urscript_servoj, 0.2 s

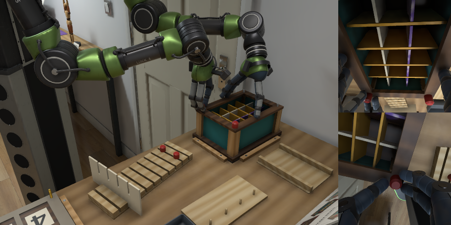R joints -24 10 94 30 -77 131, 506 29 126, 0 -1 -100, -28 -96 0, 16, tips 0 -17 146, 12 15 147, -12 16 147. L joints -5 26 68 38 -74 145, 618 69 123, -25 -23 -94, 72 -69 -2, 126, tips 0 75 145, 12 -76 146, -12 -74 147. Torso joints 845. Base. Camera 658 -795 566, -26 83 -49, 96 29 -2
servoj([-0.4263, 0.1713, 1.6445, 0.5173, -1.3478, 2.2822]) # right
rq_move(223) # right
set_thumb([0.000, -0.017, 0.146]) # right
set_index([0.012, 0.015, 0.147]) # right
set_middle([-0.012, 0.016, 0.147]) # right
servoj([-0.0937, 0.4565, 1.1893, 0.6671, -1.2949, 2.5297]) # left
rq_move(0) # left
set_thumb([0.000, 0.075, 0.145]) # left
set_index([0.012, -0.076, 0.146]) # left
set_middle([-0.012, -0.074, 0.147]) # left
set_torso([0.845])
set_base([0.000, 0.000, 0.0000])

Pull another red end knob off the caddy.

servoj([-0.4256, 0.1749, 1.6379, 0.5182, -1.3456, 2.2803]) # right
rq_move(255) # right
set_thumb([0.000, -0.012, 0.146]) # right
set_index([0.012, 0.009, 0.147]) # right
set_middle([-0.012, 0.009, 0.147]) # right
servoj([-0.0907, 0.4554, 1.1669, 0.6756, -1.2774, 2.5100]) # left
set_index([0.012, -0.074, 0.146]) # left
